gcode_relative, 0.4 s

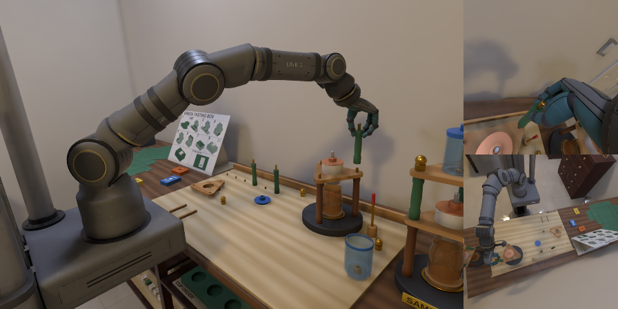R 654 -258 292, 20 21 -96, 73 -68 0, 12, tips 12 25 104, 17 50 105, 3 49 106. Base. Camera -94 -618 492, 60 74 -30, 76 -65 -8

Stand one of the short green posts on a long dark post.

G91 G1 X0.1 Y0.5 Z-2.4 A-0.5 B0.1 C0.0 S0.0
